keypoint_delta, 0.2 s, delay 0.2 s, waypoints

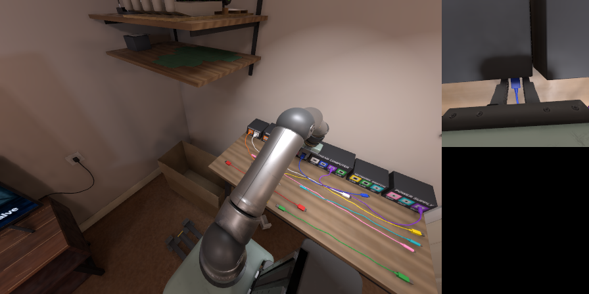R 482 640 581, 11 98 14, 78 0 -63, 24. Base. Camera 684, 0 70 71, 100 0 0

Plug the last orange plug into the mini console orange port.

R476469477508501497496501498 B500500500
